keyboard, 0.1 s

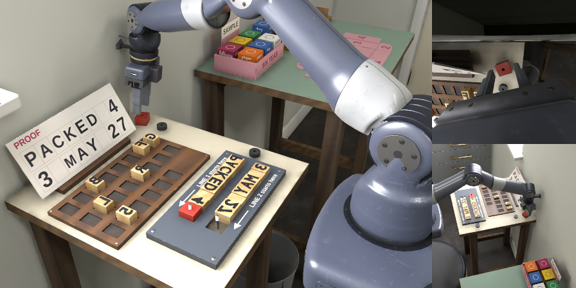R -198 558 983, -15 99 -5, 24 8 97, 44. Base. Camera 607, -1 57 82, 100 1 0

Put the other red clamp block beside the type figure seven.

> a1 s2 i1 q1 l3
